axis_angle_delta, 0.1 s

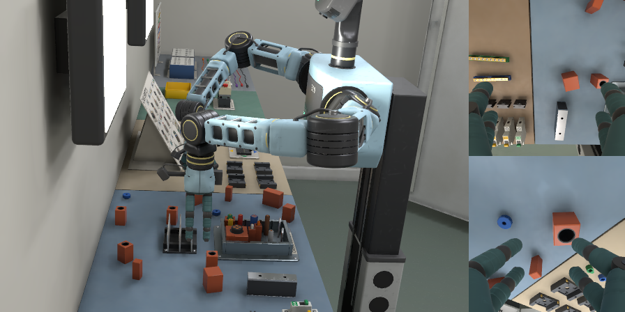R 395 -230 988, -18 -15 -97, 67 -75 -1, 52, tips 18 -34 131, 19 34 131, -19 34 131, -19 -35 131. L 410 295 1101, 0 0 -100, 0 -100 0, 112, tips 19 66 131, 19 -66 131, -19 -66 131, -19 66 131. Base. Camera 436 1490 1722, -8 -93 -36, -100 6 6

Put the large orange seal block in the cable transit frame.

right position: 1.2 -3.2 -1.7; rotation: -0.26 0.18 -0.95 5.8; gripper: 5.2; thumb: 0.0 0.0 0.1; index: 0.0 0.0 0.1; middle: 0.0 0.0 0.0; ring: 0.0 0.0 0.0
left position: 0.0 0.0 0.0
base: 0.0 0.0 0.0
